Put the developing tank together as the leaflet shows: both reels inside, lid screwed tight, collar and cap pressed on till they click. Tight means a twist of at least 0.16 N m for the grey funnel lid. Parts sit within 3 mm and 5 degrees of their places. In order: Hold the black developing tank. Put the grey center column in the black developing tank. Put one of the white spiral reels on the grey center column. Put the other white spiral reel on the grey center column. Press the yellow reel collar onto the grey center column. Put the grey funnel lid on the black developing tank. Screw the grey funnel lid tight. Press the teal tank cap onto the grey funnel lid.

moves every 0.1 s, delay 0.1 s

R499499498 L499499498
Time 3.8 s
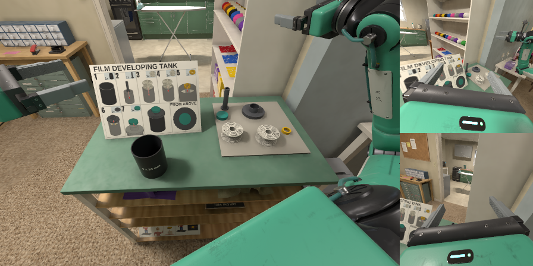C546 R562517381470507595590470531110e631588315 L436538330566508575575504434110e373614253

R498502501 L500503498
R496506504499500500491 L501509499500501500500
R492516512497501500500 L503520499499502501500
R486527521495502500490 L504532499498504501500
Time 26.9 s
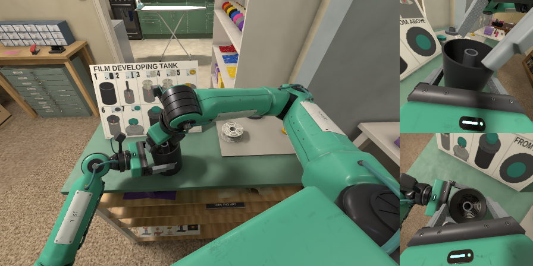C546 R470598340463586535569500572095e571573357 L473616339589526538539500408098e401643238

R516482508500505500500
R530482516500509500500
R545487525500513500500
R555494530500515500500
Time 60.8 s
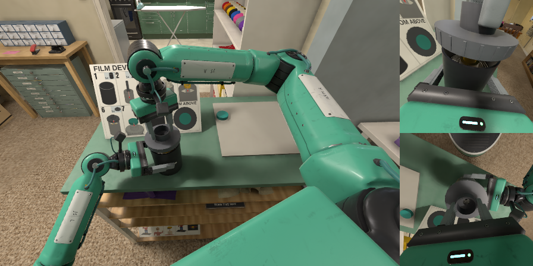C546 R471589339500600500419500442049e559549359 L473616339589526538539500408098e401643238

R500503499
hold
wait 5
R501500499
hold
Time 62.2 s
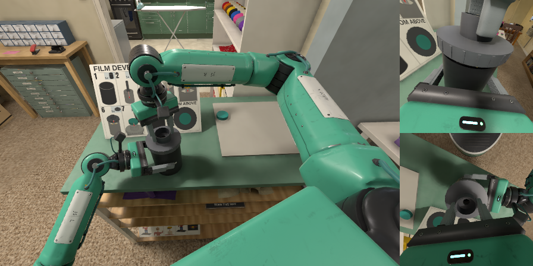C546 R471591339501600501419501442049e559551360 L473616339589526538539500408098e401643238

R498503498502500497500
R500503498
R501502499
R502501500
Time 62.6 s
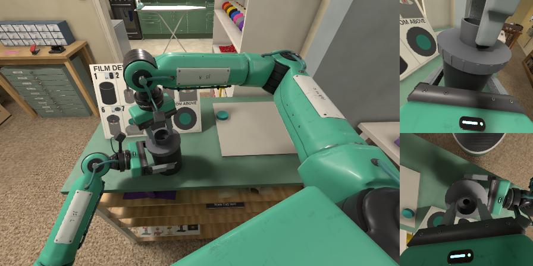C546 R471593338504600503419505442049e556550360 L473616339589526538539500408098e401643238

R502501501
R502501501499500501500
R502501500498500502500
R502501499498500503500
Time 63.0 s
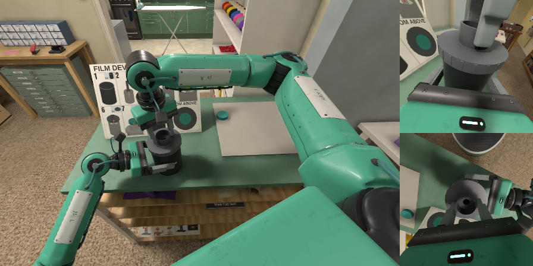C546 R471594339503600502419503442049e558551360 L473616339589526538539500408098e401643238

R501503499499500502500
R500504499499500501500
R500503499
hold
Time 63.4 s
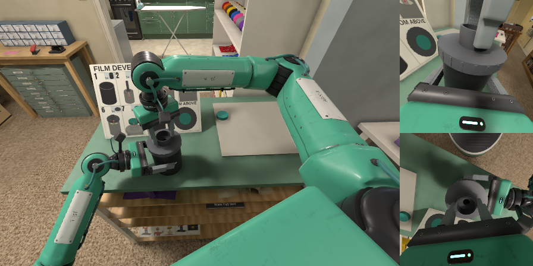C546 R471595339500600499419500442049e560553360 L473616339589526538539500408098e401643238

hold
R501502499
R501502499501501501500
R501502499501509500500
R500502499500520500500
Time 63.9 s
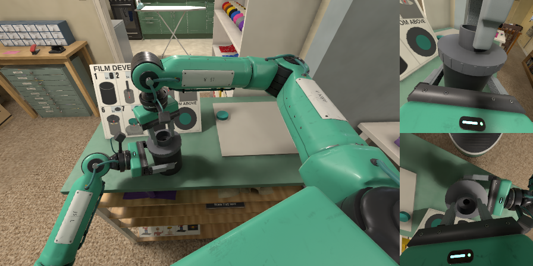C546 R471595339500600500418500442049e560553360 L473616339589526538539500408098e401643238

R500502499500535500500
R500502499501547500500
R500502499501554500500e501495500
R500502499500555500500
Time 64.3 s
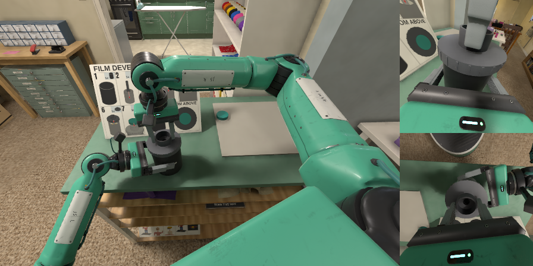C546 R471595339500600500400500494049e560552360 L473616339589525538539500408098e401643238

R500502499501555500500
R500502499501555500500
R500502499501555500500
R500502499501555500500
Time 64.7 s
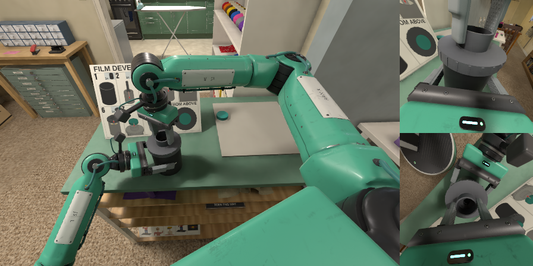C546 R471595339500600500419500559049e560551360 L473616339589525538539500408098e401643238

R500502499501555500500e502495500
R500502499501555500500
R500502499501556500500
R500502500500556500500
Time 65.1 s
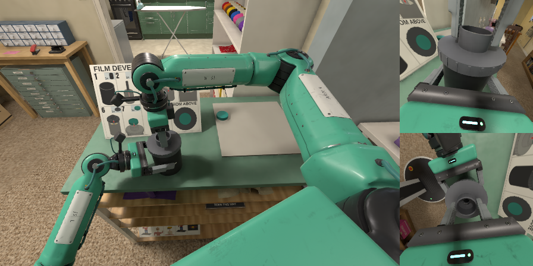C546 R471595339500600500485500599049e560549359 L473616339589525538539500408098e401643238

R500502500501555499500
R500502499501555499500e500494500
R501502500501555499500
R500502500501556499500
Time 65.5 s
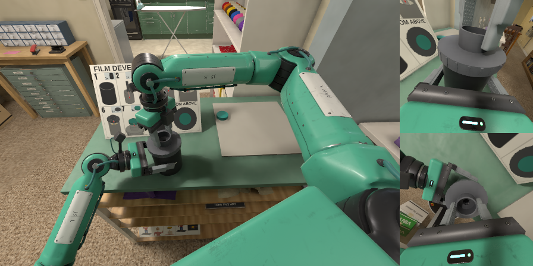C546 R471596339500600500559501580049e561547359 L473616339589525538539500408098e401643238

R501503500500555499500
R501503500500555499500
R501503499500555499500e499493499
R501503500500556499500
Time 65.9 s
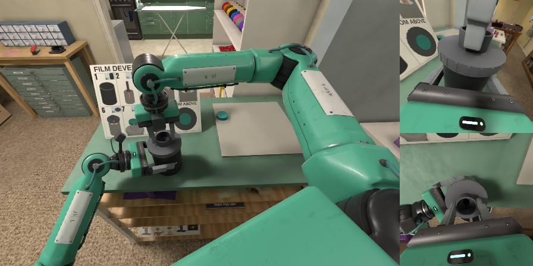C546 R471596339499600500599501514049e561546359 L473616339589526538539500408098e401643238

R501503500500555499500
R501503500500555499500
R501503499500547499500
R501503499500535499500
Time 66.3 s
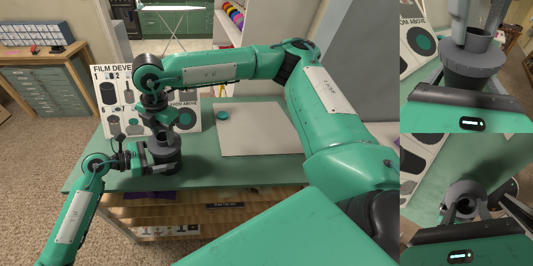C546 R471596339499600500580501440049e561542359 L473616339589526538539500408098e401643238

R501502500500521499500
hold
hold
R501502499500500499512
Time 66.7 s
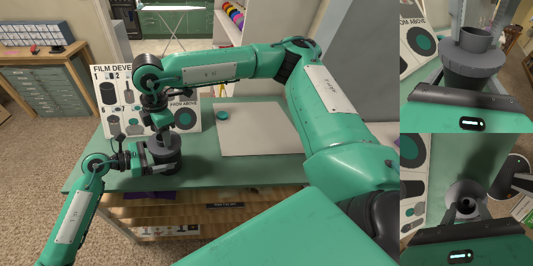C546 R471596339499600500555500417049e561542359 L473616339589526538539500408098e401643238

R500503499500497499500
R500502498500481500500
R500499498500463500500
R500498499500453500500
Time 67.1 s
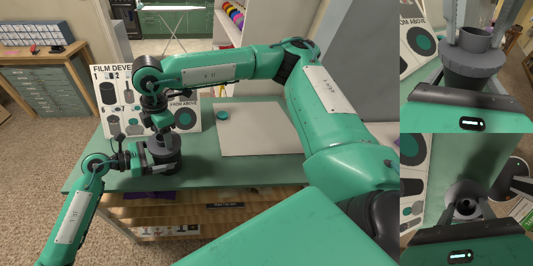C546 R471597339500600500564500423061e561542359 L473616339589526538539500408098e401643238

R499499499500452500500e499504501
R500500499500452500500
R500499499500452500500
R500499499500451500500
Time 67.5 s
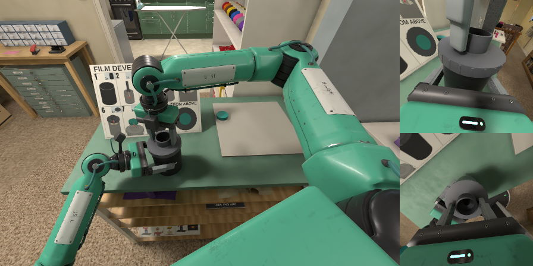C546 R471597339500600500598500481061e561544359 L473616339589526538539500408098e401643238

R500499499500451500500
R500500499500451500500e498502500
R500500499500455500475
R500499499500471500500
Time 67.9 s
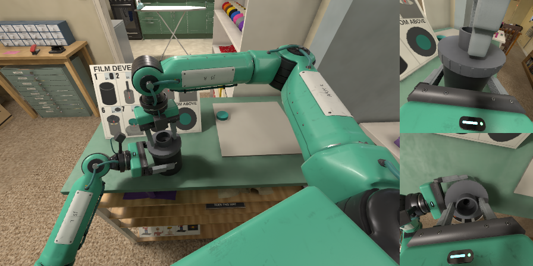C546 R471597339500600500587500549061e560546359 L473616339589526538539500408098e401643238

hold
hold
R500499499500502500500
R500499499500511500500
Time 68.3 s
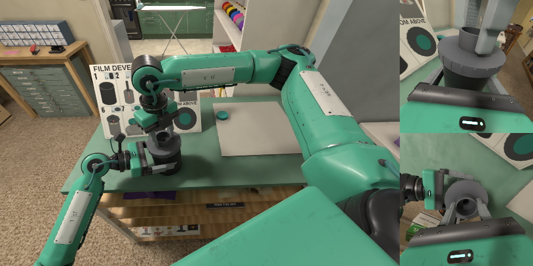C546 R471597339500600500572500570049e560546359 L473616339589526538539500408098e401643238

R500499499500523500500
R500500499500534500500
R500500499500541500500
R500500499501543500500
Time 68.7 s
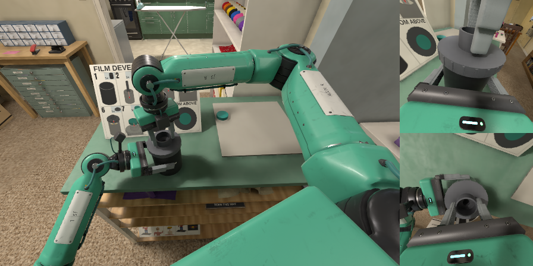C546 R471597339500600500589500546049e560546359 L473616339589526538539500408098e401643238

R500500499501544500500
R500500499501544500500
R500500499501544500500
R500500499501540500500e498493499
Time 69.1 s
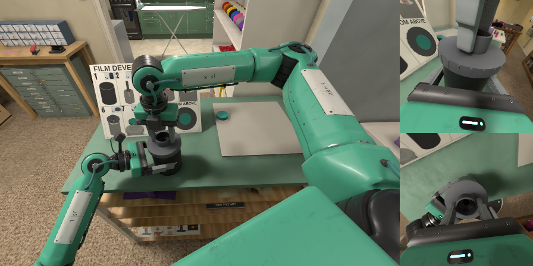C546 R471597339500600500597500477049e561544359 L473616339589526538539500408098e401643238

R500500499500535500500
R501500499500528500500
R501500499501520500500
R500500499500511500500
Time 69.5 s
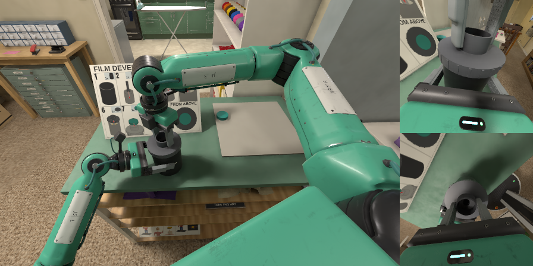C546 R471597339500600500577500436049e561543359 L473616339589526537539500408098e401643238

hold
hold
R500499499500501500515
hold
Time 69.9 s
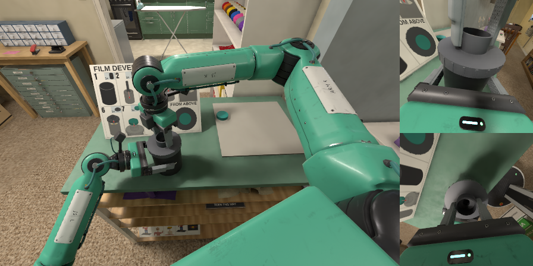C546 R471597339500600500573500432051e561543359 L473616339589526537539500408098e401643238

hold
hold
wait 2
R501494499
R501486499501499500500
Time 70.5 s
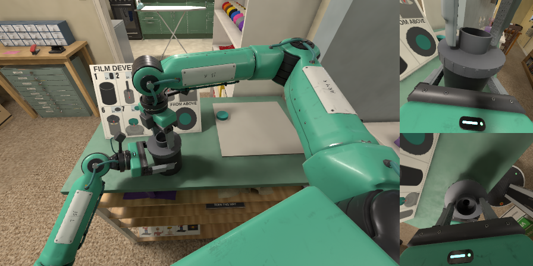C546 R471597339500600499572500431064e561542359 L473616339589526538539500408098e401643238

R502474501502497499500
R504467503503495499503
R513471509505492498500
R523481517508489498500
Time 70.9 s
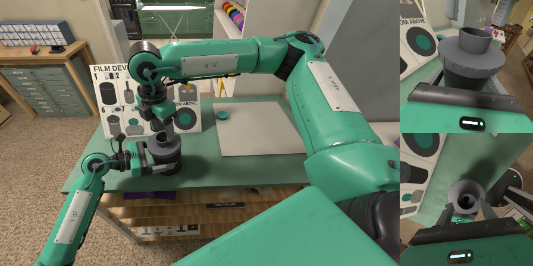C546 R472586340501600503576501435067e563536357 L473616339589526538539500408098e401643238

R533498526510485497500
R540513532511483496500
R543521538512482496500e544512493
R543521542513481496503e547512490
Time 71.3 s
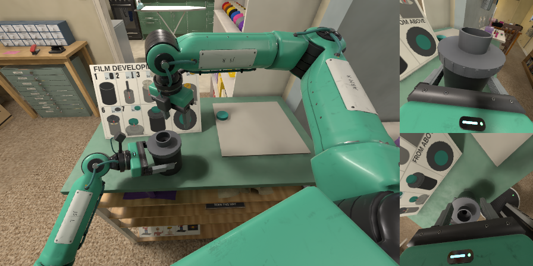C546 R486587352503598517588506454067e578538355 L473616339589526538539500408098e401643238

R541519545513480496500e548512487
R540519546513481496500
R538518548512482497500
R536517549511483497500
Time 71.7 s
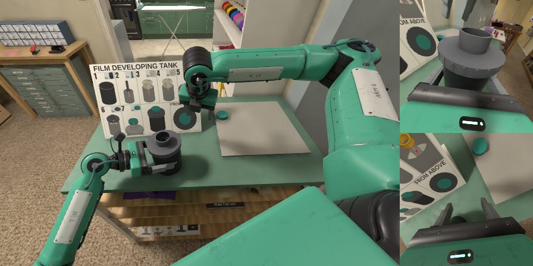C546 R502594368501594533597507478070e593542351 L473616339589526538539500408098e400643238

R534517550511484497500
R533517551510486497504e531511483
R532517551509487497500e524509485
R530518550509488498500e520511487
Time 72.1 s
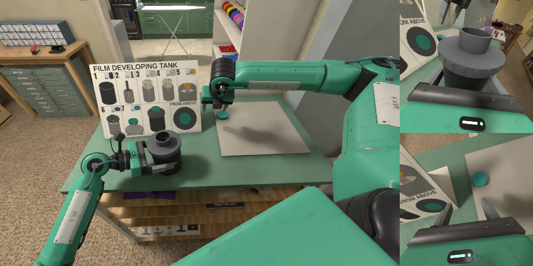C546 R517602389496588547600504502074e609549343 L473616339589526538539500408098e400643238

R524526541507490499500e513512491
R517532530505494499500
R509531517503497500500
R503524507
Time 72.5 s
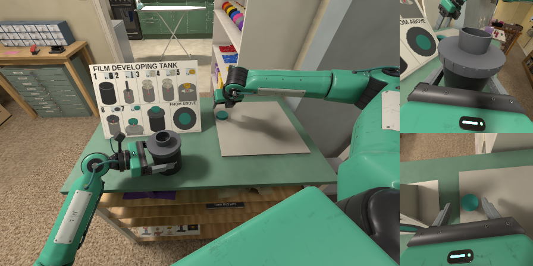C546 R528615408491584554599500517074e615554339 L473615339589526538539500408098e400642238

R500513501
R499505499
hold
hold
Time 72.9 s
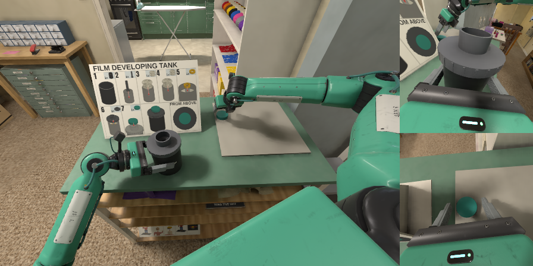C546 R528620409491583555599500517074e615555339 L473615339589526538539500408098e400643238

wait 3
R499498498
hold
hold
R499499499
hold
R499500499
R499504499
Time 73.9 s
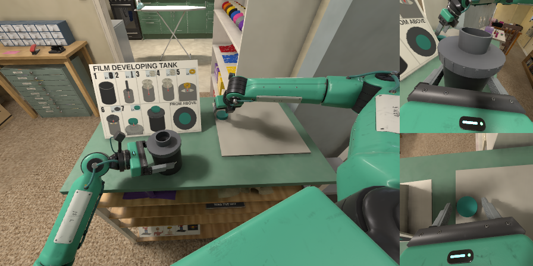C546 R528620409491583555599500517074e615555339 L473615339589526538539500408098e400643238

R499510499500500500497
R499513499
R499512499
R499507498
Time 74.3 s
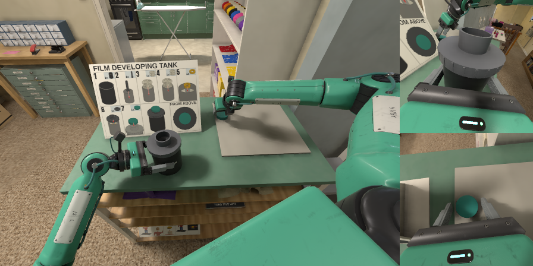C546 R528624409491583555599500517071e614557340 L473615339589526538539500408098e400643238

hold
hold
R500498499500500500473
hold
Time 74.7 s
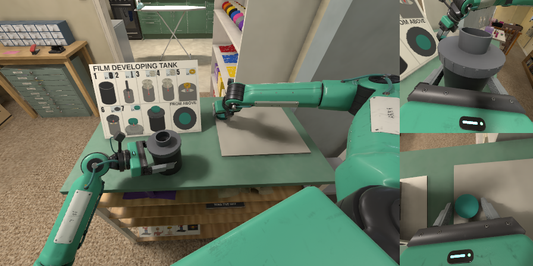C546 R528626409490583555599500517070e614557340 L473615339589526538539500408098e400643238

hold
hold
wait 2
R499493499
R498485498500498500500
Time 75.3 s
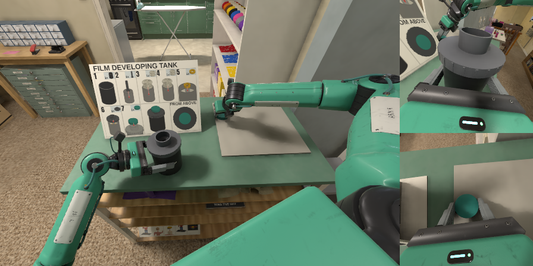C546 R528626409491583554599500517056e614557340 L473615339589526538539500408098e400643238

R495473493500495500500
R491464485500493500500e505487496
R483458473500491500500
R475459461500489499500
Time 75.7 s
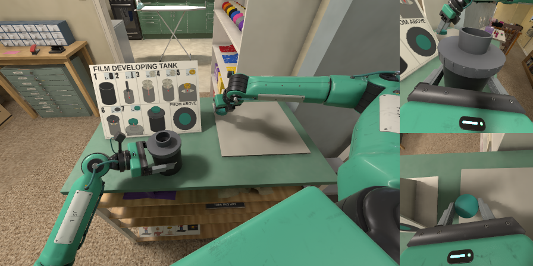C546 R525615405486583554597501524056e616556338 L473617339589526538539500408098e400643238

R471465453500488499500
R468470449500488500500
R466475446500488500500e489489507
R465477445500487500500e486487509
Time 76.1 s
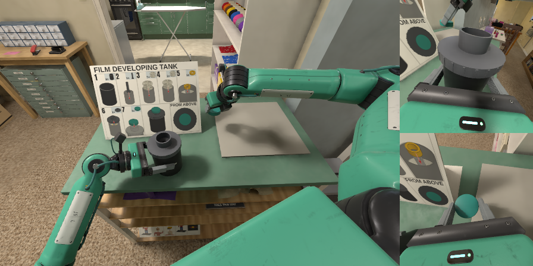C546 R513601386478583551592500540056e616551338 L473617339589526538539500408098e401643238

R466478445500487500500e482488511
R466477445500487500500e478486513
R465478444499487500500e473483515
R465478444499488500500e468481516
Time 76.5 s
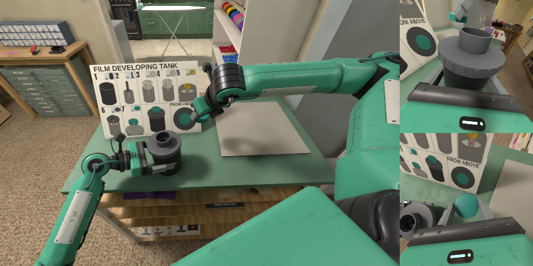C546 R499591363469583547583500556056e609545343 L473616339589526538539500408098e400643238

R466479445499489500500e462479516
R467481447500490500500
R470487451500491500500
R475495459500493500500
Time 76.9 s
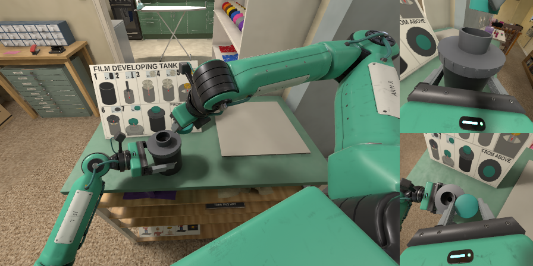C546 R485583341462583541573500568056e595536349 L473616339589526538539500408098e401643238

R483503473500495500500
R491507486
R498506494
hold
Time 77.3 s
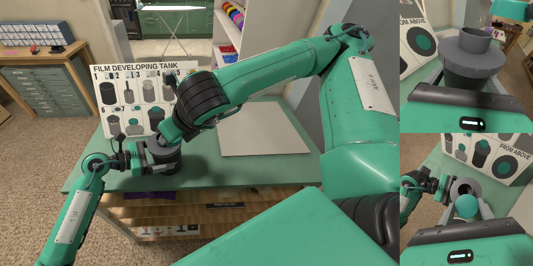C546 R479585332460583539569500572056e582534353 L473616339589526538539500408098e401643238

hold
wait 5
R500500500
hold
hold
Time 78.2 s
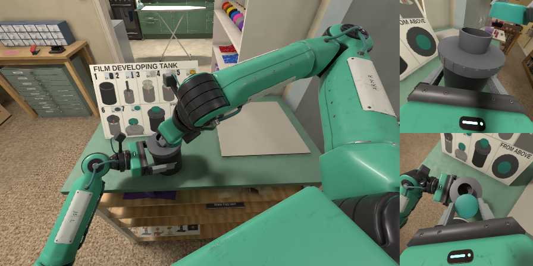C546 R479585332460583539569500572056e582534353 L473616339589526538539500408098e401643238

hold
R493502504
R487506510e493503504
R489507508
R496504502
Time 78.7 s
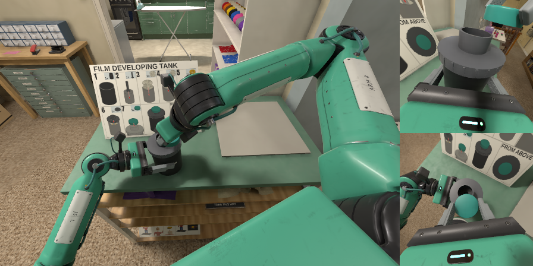C546 R476586334460583538569500572056e580535354 L473616339589526538539500408098e401643238

R500501499
hold
R500500499
hold
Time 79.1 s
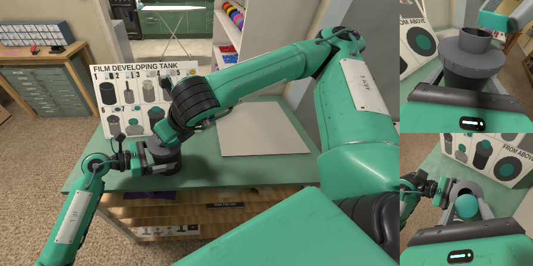C546 R475588335460583539569500572056e580536354 L473616339589526538539500408098e401643238

hold
hold
R494499503501500499500
R488499508502500498500
R485500509503500497500
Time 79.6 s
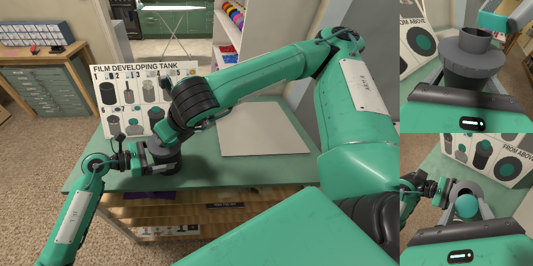C546 R475588336460583539569499572056e579536355 L473616339589526538539500408098e401643238

R487500507504500497500
R491500504504500497500
R495500502504500497500
R498502500503500497500
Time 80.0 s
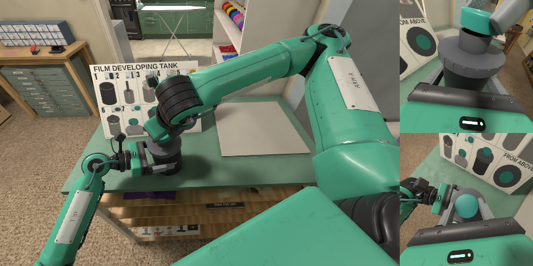C546 R470588339464583543569493572056e572534356 L473616339589526538539500408098e401643238

R500504500502500498500
R501503500502500499500
R502501501
R502500501
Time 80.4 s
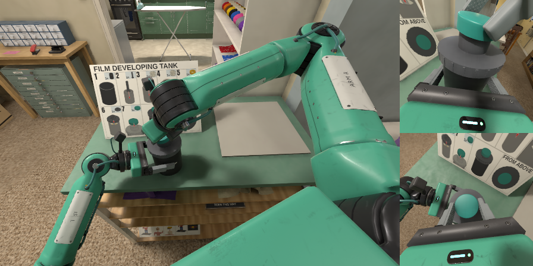C546 R469590340467582546569488572056e569534356 L473616339589526538539500408098e401643238

R502501500499500500500
R501502500498500502500
R501502500496500504500
R501503500494500505500e515508499
